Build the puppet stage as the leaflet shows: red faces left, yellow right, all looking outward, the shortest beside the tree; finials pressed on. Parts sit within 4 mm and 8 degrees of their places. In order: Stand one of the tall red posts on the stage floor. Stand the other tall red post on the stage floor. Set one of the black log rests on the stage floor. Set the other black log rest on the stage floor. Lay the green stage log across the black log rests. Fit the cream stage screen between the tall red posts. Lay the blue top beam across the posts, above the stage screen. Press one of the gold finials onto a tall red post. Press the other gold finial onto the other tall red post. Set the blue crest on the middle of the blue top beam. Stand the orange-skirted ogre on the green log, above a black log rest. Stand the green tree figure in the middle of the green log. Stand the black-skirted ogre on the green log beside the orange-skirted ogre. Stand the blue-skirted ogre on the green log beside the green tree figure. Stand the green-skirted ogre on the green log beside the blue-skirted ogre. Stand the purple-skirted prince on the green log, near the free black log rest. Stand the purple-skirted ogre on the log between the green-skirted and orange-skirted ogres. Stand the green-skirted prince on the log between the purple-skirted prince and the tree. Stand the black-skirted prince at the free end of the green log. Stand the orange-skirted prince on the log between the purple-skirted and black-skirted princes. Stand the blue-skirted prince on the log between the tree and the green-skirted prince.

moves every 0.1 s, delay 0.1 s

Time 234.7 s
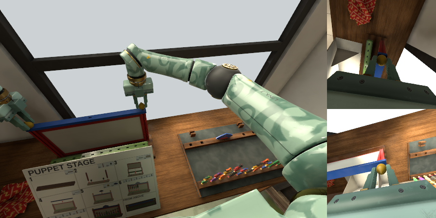C544 R477598357500600500597500522027e542546327 L365601332502600500477501597027e381543262

R502504499
R501504500
R500504500
R500505499
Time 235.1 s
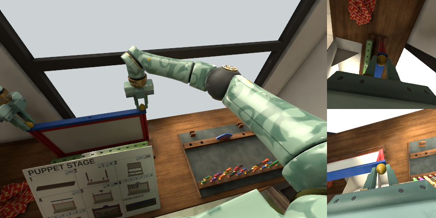C544 R477600357500600500597500522027e542548327 L365601332502600500477500597027e381543262

R501505499
R501504499
R500504499
R500506500
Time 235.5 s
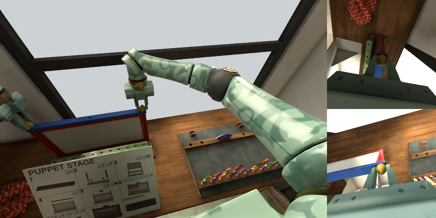C544 R477602357500600500597500522027e543549327 L365601332502600500477500597027e381543262

R501508500
R501499499
hold
hold
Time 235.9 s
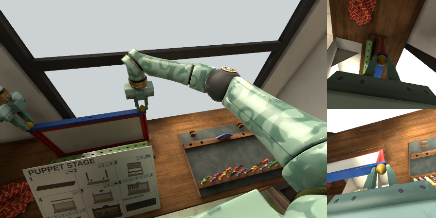C544 R477602357500600500597500522027e543549327 L365601332502600500477500597027e381543262

hold
hold
hold
R500499500500500500510 L500499500500500500510
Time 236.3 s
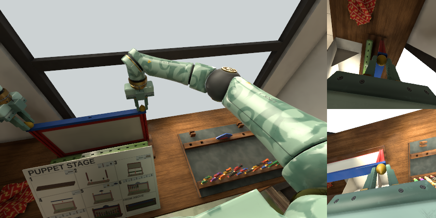C544 R477602357500600500597500522027e543549327 L365601332502600500477500597027e381543262

hold
hold
R501499499
L501500499
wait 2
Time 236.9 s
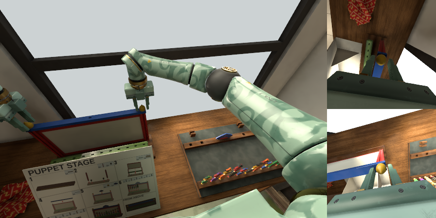C544 R477602357500600500597500522037e543548327 L365601332502600500477500597037e381543262

hold
R500485499 L500485499
R503471499500499500500 L503471499
R519468500500494500500 L518468500500498500500
